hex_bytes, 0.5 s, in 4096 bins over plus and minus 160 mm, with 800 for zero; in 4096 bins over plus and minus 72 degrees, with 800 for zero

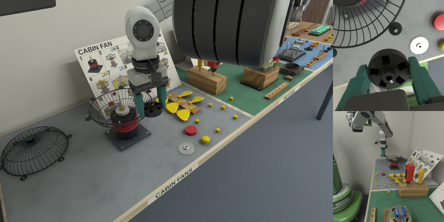R -66 347 498, 0 100 0, 86 0 50, 59. Base. Camera 531, -4 59 81, 100 7 0

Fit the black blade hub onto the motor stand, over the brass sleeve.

D435E96E27F97FB8EB771800800800
